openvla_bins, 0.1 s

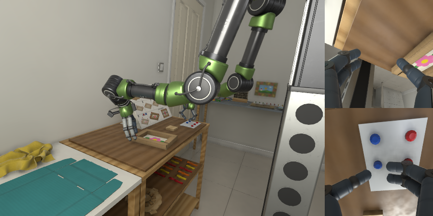R 187 90 1372, -6 97 21, 86 16 -48, 24, tips 0 -21 129, 12 20 131, -12 20 131. L -130 115 833, 25 95 20, 4 -22 98, 66, tips 0 42 146, 12 -41 147, -12 -41 147. Base. Camera 1195, 6 -97 -22

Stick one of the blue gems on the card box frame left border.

128 131 129 128 128 128 49 128 128 128 128 128 128 128 128 128 128 128 128 128 128 128 134 128 128 128 128 128 128 128 128 128 128 128 128
